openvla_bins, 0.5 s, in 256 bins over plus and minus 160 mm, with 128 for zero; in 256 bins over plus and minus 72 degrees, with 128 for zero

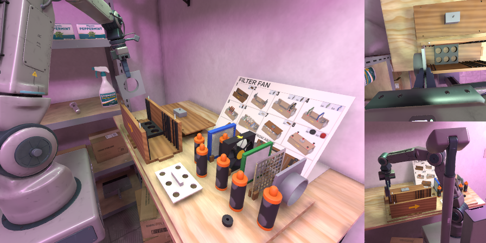R -263 -228 810, 16 86 48, 49 35 -80, 5. Base. Camera 416, -4 -90 -42

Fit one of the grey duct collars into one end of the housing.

127 143 134 128 128 129 0 128 128 128
